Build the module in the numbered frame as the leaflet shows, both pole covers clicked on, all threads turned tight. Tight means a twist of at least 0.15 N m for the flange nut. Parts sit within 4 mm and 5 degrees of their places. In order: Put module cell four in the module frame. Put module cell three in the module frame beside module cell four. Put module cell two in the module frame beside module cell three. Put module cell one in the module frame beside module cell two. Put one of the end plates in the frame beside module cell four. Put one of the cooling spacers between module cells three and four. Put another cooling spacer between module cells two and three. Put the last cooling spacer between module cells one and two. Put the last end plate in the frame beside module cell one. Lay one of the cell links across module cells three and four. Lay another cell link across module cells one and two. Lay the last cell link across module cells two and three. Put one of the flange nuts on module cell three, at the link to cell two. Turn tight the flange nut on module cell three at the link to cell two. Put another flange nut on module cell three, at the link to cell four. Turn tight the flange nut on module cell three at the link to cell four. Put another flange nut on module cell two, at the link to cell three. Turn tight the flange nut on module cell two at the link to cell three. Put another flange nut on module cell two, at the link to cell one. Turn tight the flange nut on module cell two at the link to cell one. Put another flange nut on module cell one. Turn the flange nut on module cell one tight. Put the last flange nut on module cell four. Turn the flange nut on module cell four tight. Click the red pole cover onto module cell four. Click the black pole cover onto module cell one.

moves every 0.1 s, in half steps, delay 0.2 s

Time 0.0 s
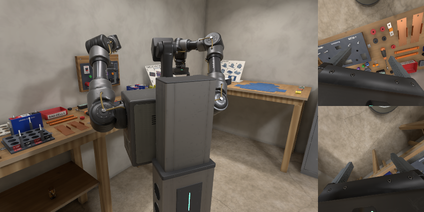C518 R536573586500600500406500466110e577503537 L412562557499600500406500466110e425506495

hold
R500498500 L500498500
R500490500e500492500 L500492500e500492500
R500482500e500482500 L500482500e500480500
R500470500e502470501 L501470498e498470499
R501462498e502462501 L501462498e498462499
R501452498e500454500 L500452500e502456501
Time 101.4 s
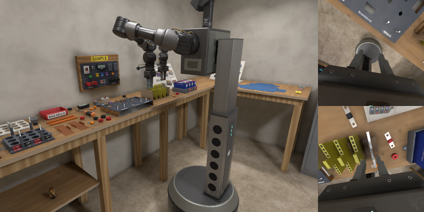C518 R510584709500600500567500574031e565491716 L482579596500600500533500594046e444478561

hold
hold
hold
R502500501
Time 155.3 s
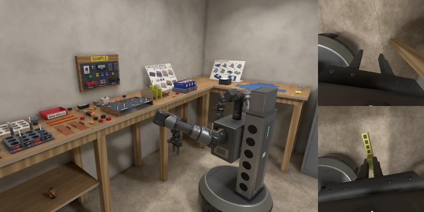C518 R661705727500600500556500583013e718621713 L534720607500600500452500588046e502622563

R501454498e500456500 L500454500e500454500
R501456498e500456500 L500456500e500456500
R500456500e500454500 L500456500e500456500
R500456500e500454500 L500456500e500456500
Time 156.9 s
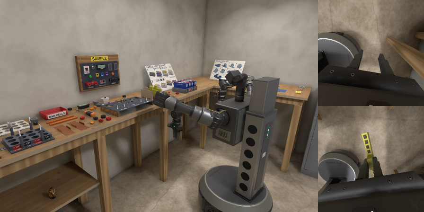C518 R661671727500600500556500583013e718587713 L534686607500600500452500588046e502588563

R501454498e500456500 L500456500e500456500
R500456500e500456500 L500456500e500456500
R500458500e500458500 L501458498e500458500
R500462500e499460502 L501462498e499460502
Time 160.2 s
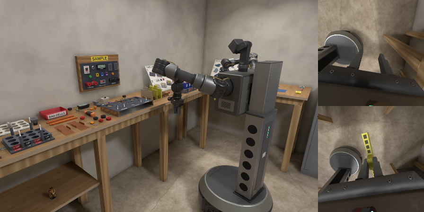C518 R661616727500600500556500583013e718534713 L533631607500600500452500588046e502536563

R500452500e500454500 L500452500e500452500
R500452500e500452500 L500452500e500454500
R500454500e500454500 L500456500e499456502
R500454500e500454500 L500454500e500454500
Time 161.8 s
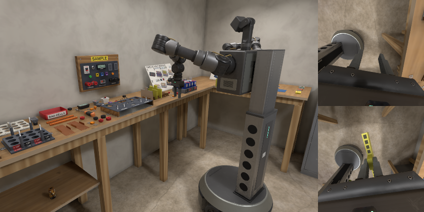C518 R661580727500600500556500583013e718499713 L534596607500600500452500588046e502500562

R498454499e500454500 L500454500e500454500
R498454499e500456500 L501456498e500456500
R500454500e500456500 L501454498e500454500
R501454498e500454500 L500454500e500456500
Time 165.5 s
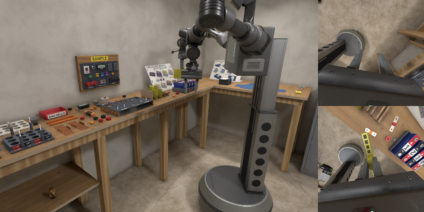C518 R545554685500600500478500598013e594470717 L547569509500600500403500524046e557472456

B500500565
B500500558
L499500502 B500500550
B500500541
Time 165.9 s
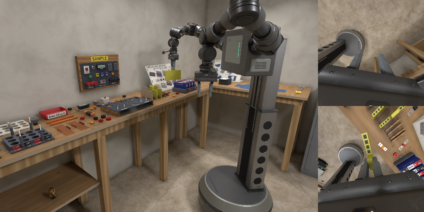C518 R524554660500600500458500591013e568470704 L562569489500600500400500504046e581472440

R501498503 B500500532
R502500505 B500500524
B500500514
R503500503 L499498502
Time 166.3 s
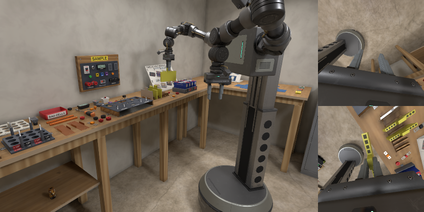C518 R518554650500600500451500587013e555470695 L569569482500600500400500496046e594472434

B504500494
B509500483
R497500501 B515500471
R495502502 L495502502 B520499461
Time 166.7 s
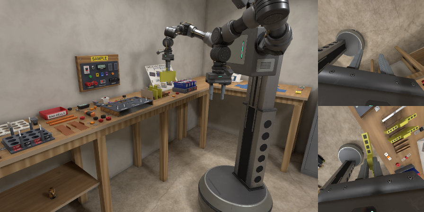C518 R518553651500600500452500588013e555470696 L567568483500600500400500497046e592472434

L494502504 B526499452
R499502504 B531499443
B535498437
R501500503 B539498428
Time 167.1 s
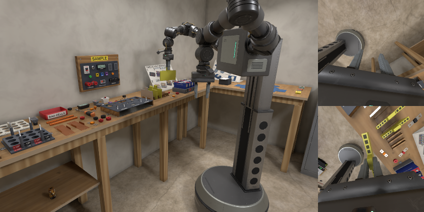C518 R519554669500600500466500594013e562470705 L542569495500600500401500512046e564472442

B541497424
B544497420
B545496417
R501500503 B546496417
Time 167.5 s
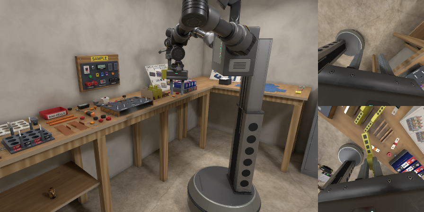C518 R525554690500600500485500599013e576470720 L514569515500600500405500531046e521472462

R501500503500502500500 B546496416
L501498503 B545496419
B543497422
B541497426
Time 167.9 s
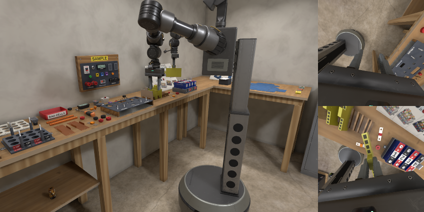C518 R540554718500600500512500599013e595470731 L482569553500600500417500555046e479472494

B538497431
R501498498 B534498438
L503498497 B529498448
B525498456
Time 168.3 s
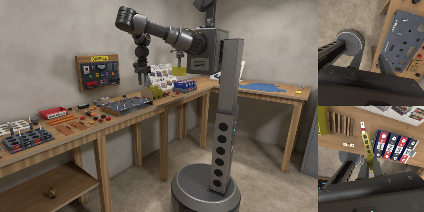C518 R554554735500600500531500595013e612470737 L467569584500600500429500570046e451472529

B519499464
R499498497 L501500496 B513499477
R499498497500498500500 B507499487
R498498495 L500500494
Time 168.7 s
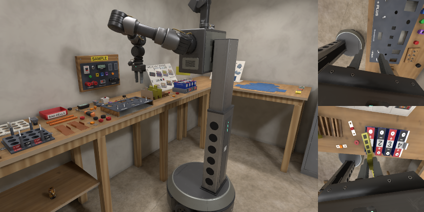C518 R562554742500600500539500592013e621470739 L462569598500600500435500576046e439471548

hold
hold
hold
hold
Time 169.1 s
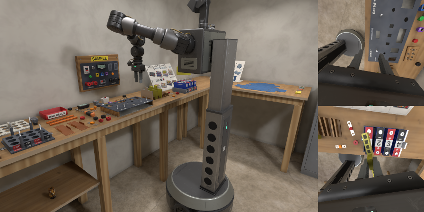C518 R562554741500600500539500592013e621470739 L461569598500600500436500576046e438472549

hold
R500498500
hold
hold
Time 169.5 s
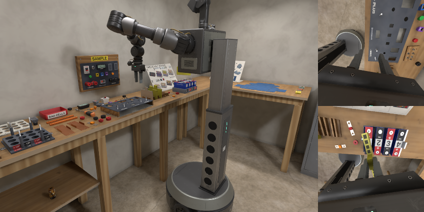C518 R563554742500600500539500592013e622470739 L461569599500600500436500577046e438472550

hold
hold
R510506517500506500500 B500500500
R522512537500512500500
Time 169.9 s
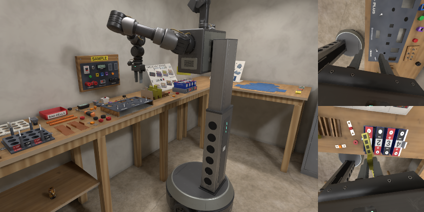C518 R563554742500600500539500592013e622470739 L461569599500600500436500577046e438472550

R536522560500518500500
R547528577500524500500
R554532591500528500500
R555534593502528501500
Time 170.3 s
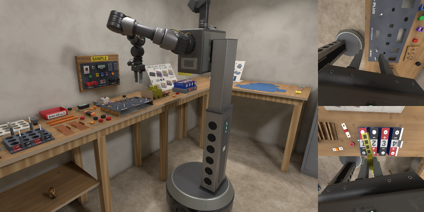C518 R570558753500600499551501586013e626474740 L461569599500600500436500577046e438472550

R549540582503524499500e516526504
R536544562503520499500e505520504
R519548533e496516505
R507544514e496518505
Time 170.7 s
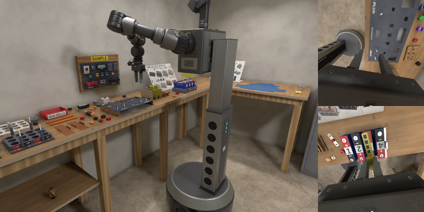C518 R578566768500600500564500577013e630479741 L461569599500600500436500577046e438472550

R502528501
R500510500
hold
hold
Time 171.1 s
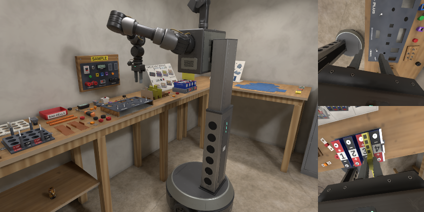C518 R579571769500600500564500577013e629482741 L461569599500600500436500577046e438472550

hold
R498504499500502500500
R498510499
R501516498
R501522498499500502500
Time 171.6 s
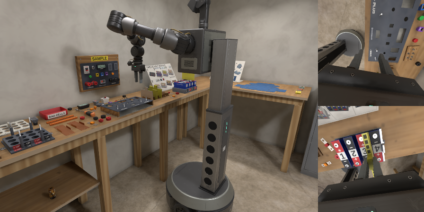C518 R579572769500600500565500576013e629482741 L461569599500600500436500577046e438472550

R501536498501500503500
R501550498502500505500e511538504
R501554498504500506500e516546504
R503552497504500506500e521548502
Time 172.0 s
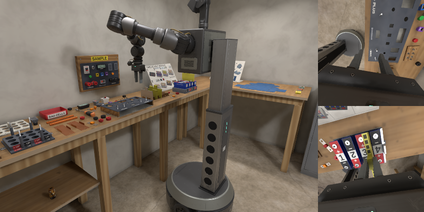C518 R579577769499600501565500576013e629486742 L461569599500600500436500577046e438472550

R503540499
R503526499
R501512496
R505506493
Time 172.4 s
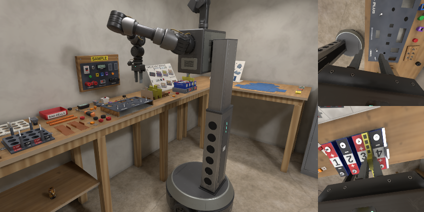C518 R579587768496600503565500576013e632493742 L461569599500600500436500577046e438472550

R504508495
R501512498498500499500
R497522503497500497500
R493528506496500494500e471520508
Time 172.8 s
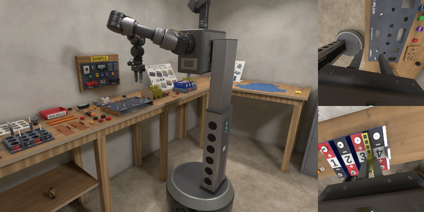C518 R580589768496600502565501576013e632494743 L461569599500600500436500577046e438472550

R493528506496500494500e469522507
R495522502e483518504
R498512499
hold
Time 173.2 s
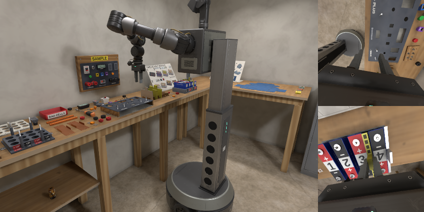C518 R579594769500600500565500576013e627497744 L461569599500600500436500577046e438472550

R503500499500500500500
hold
hold
R500502500500500500513
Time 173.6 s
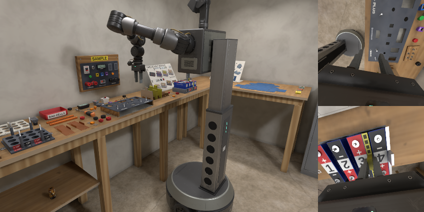C518 R579594769500600500565500576013e627497744 L461569599500600500436500577046e438472550

hold
R500500500
hold
hold
